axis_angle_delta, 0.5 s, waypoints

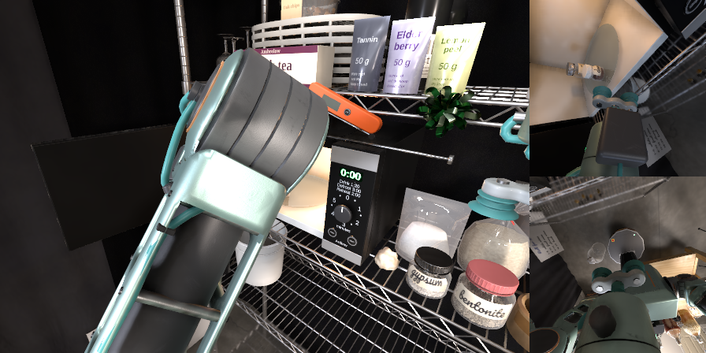R 387 27 276, 0 0 -100, 0 -100 0, 40. L 560 439 69, 87 5 -50, -45 -33 -83, 40. Camera 119 63 385, 68 62 -38, 67 -74 0

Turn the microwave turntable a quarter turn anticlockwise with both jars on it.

done
